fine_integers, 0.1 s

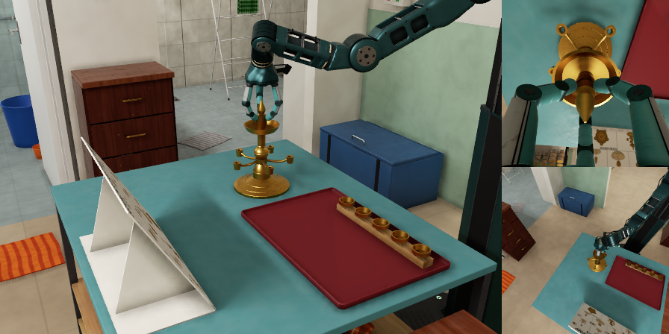R 634 -49 228, 1 0 -100, 2 100 0, 26, tips 0 -22 152, 19 11 152, -18 10 151. Base. Camera 809 1338 677, -9 -91 -40, -99 11 -1
63381,-4884,22788,320,31349,66,2588,0,-2158,15185,1851,1069,15166,-1799,1038,15104,0,0,0

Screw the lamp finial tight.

63287,-4852,22678,-7543,30444,89,2875,0,-2298,15190,1929,1156,15176,-1922,1094,15101,4,-1,-1
